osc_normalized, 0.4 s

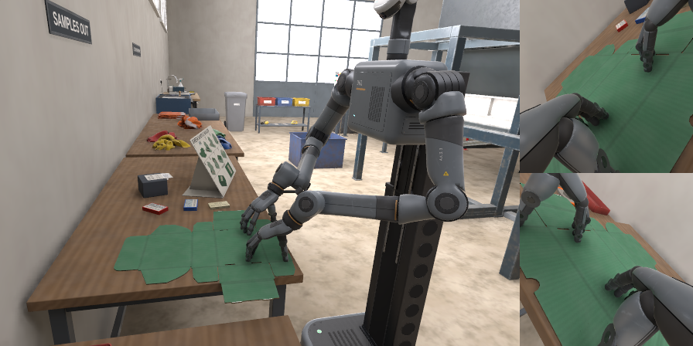R 448 -74 16, 4 0 -100, 94 35 4, 96, tips 17 -13 122, 29 106 123, 6 108 124, -18 107 121. L 467 116 18, 2 -1 -100, -94 35 -2, 92, tips 15 5 124, 29 -103 125, 6 -104 125, -18 -107 121. Base. Camera 712 977 563, -22 -93 -30, -97 22 4

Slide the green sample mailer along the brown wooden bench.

[-0.156, -0.003, 0.001, 0.007, -0.002, 0.020, -0.90, -0.014, 0.009, -0.001, 0.000, 0.000, 0.000, 0.000, 0.000, 0.000, 0.000, 0.000, 0.000, -0.213, -0.003, 0.002, 0.002, -0.002, 0.029, -0.99, 0.000, 0.015, -0.006, -0.001, -0.006, -0.003, 0.000, -0.007, -0.002, 0.000, 0.000, 0.000, 0.000, 0.000, 0.000]
